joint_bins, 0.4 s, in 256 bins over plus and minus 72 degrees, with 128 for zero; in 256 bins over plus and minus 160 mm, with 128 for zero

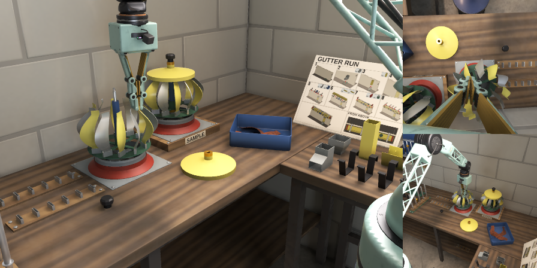R joints 6 44 86 2 50 3, 901 -80 1001, 0 3 -100, 19 98 3, 0. Torso joints 149. Base. Camera -42 624 1371, 64 -67 -38, -73 -69 -1

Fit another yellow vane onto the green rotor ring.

128 128 128 128 128 128 20 128 128 128 128
